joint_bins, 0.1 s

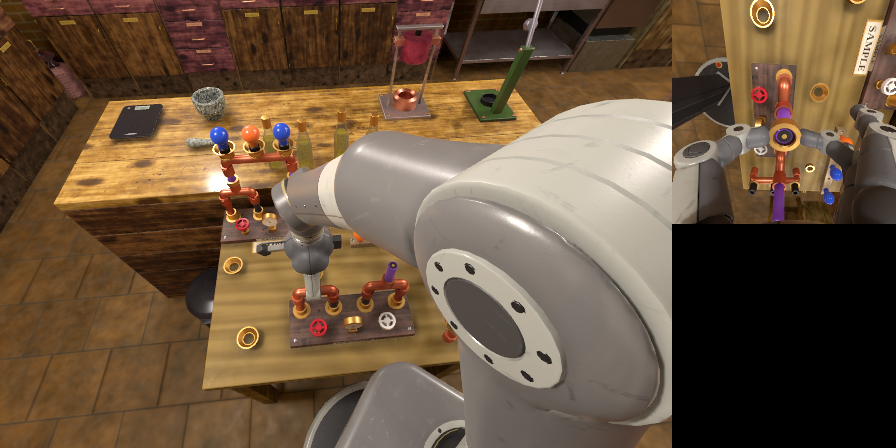R joints -74 18 -8 121 -8 48 12, 237 409 262, 0 1 -100, 79 61 0, 32, tips 0 -28 157, 30 95 176, 0 27 160, -30 94 177. Torso joints 844. Base. Head 32 55. Camera 1 195 923, 48 30 -82, 53 -85 0

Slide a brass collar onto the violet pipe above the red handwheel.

129 133 129 129 131 121 130 29 128 128 128 128 128 128 128 128 128 128 128 128 128 128 128 128 128 128
